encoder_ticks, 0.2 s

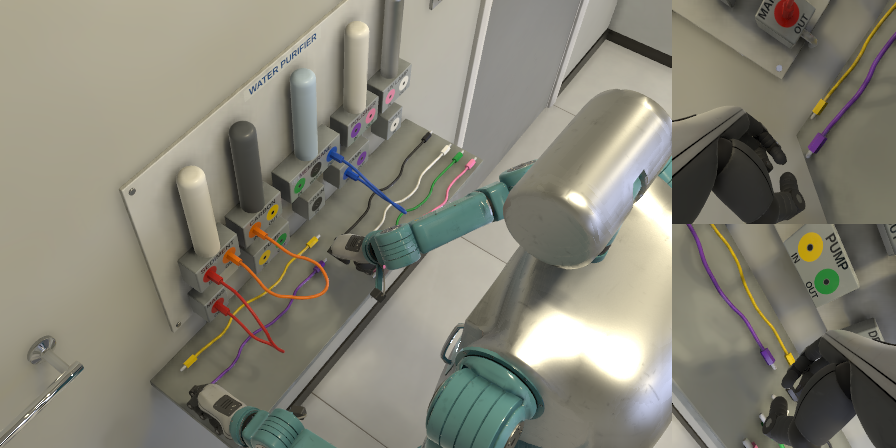R joints 35 18 -70 96 -1 -85 56, 433 -82 960, 3 -26 -97, 99 12 0, 6, tips 17 32 107, 18 62 108, 7 44 74. L joints -7 9 6 97 4 -30 -9, 463 337 939, 38 22 -90, -93 9 -37, 5, tips 17 -32 106, 18 -61 108, 6 -44 74. Torso joints 504. Base. Camera -44 611 2273, 35 -47 -81, -80 -61 0
2447,2255,1253,3143,2035,1084,2687,6,17,32,107,18,62,108,7,44,74,1971,2153,2114,3156,2093,1705,1944,5,17,-32,106,18,-61,108,6,-44,74,504,0,0,2048

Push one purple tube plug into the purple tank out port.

2442,2229,1268,3031,2015,1132,2733,6,17,32,107,18,62,108,7,44,74,1973,2110,2131,3136,1992,1727,2015,5,17,-32,106,18,-61,107,6,-44,73,504,0,0,2048
